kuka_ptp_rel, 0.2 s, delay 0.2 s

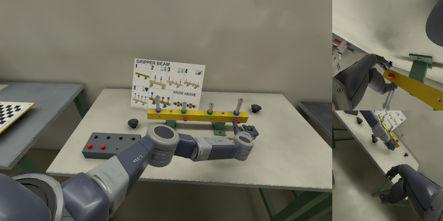R joints 80 59 -51 98 83 -99 -35, 420 -381 192, 0 0 -100, 76 65 0, 52, tips 15 13 125, 24 80 126, 6 80 125, -10 40 66, -21 39 60. L joints -13 70 -95 34 5 -36 -31, 756 -62 89, 94 35 0, -27 72 64, 47, tips 15 -14 124, 24 -76 125, 6 -76 125, -10 -40 62, -22 -40 57. Torso joints 574. Base. Head 24 39. Camera 112 33 626, 71 32 -63, 41 -91 0

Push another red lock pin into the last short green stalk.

R: PTP_REL {A1 0.10, A2 -0.18, A3 -0.08, A4 0.16, A5 -0.24, A6 0.16, A7 0.43}
R: GRIP(51.5)
L: PTP_REL {A1 9.45, A2 -0.17, A3 0.60, A4 13.39, A5 2.53, A6 -5.24, A7 0.94}
L: GRIP(43.7)
L: SET_thumb({thumb_x 0.0, thumb_y -1.1, thumb_z -0.1})
L: SET_middle({middle_x 0.0, middle_y -1.2, middle_z 0.0})
L: SET_ring({ring_x 0.0, ring_y 0.0, ring_z 1.1})
L: SET_little({little_x -0.3, little_y 0.5, little_z 1.2})
